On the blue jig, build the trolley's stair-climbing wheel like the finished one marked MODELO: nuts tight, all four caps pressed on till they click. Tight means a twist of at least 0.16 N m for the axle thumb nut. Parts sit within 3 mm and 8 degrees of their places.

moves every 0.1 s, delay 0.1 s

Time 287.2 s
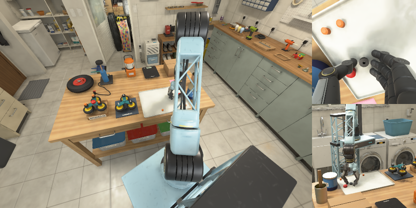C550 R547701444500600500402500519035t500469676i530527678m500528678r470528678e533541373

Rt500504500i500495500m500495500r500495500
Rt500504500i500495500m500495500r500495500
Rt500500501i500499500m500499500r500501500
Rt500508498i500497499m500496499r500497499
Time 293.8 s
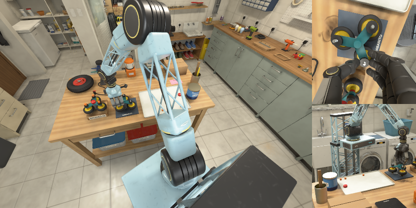C550 R427679406500600500520500402023t500477676i530518678m500524679r470519677e493530354

R501500499500550500500t500503499m500495499
R501500499500550500500e481496483
R501501499500549500500i500501500
R501501499500549500500t500503499r500501500
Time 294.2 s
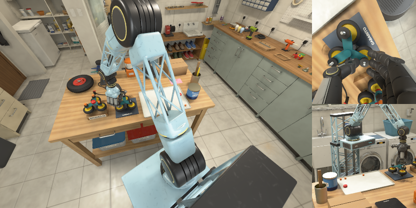C550 R427679405500600500449500414024t500476676i530518678m500523679r470519678e485528347

R501501499500549500500t500502499
R500501499500549499500
R500501498500549499500t500503499
R500501498500548500500t500504499i500499500m500494498r500499500
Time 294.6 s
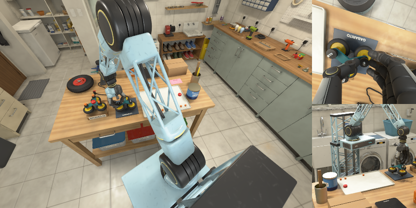C550 R427679405500600500404500472024t500476676i530519678m500523679r470520678e478528341

R500500498500548500500t500505498
R500500499500549500500t500506498m500494498e481502485
R500501499500549500500
R500500498500548500500t500505499
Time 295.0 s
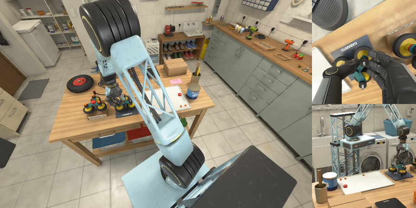C550 R427679405500600501410500544023t500477676i530518678m500523678r470519678e471528335

R499500499499548500500
R499501499499549500500
R499501499500549500500
R499500499500549499500t500503499m500494499e478506484
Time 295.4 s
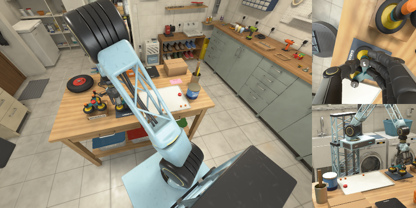C550 R427679405500600500471500596024t500477676i530518678m500524678r470519678e464529330

R499500499500549499500
R499501500500548500500t500502499
R499501500500548500500i500501500m500494498r500501500
R499501500500549500500
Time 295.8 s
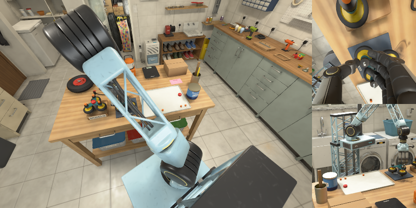C550 R427679405500600500535500594024t500477676i530518678m500524679r470519678e455533324

R499501500500549500500
R500501500500548500500t500503499i500499500m500492498r500499500e478512485
R500501500500548500500t500504499
R500501500500548500500t500505499
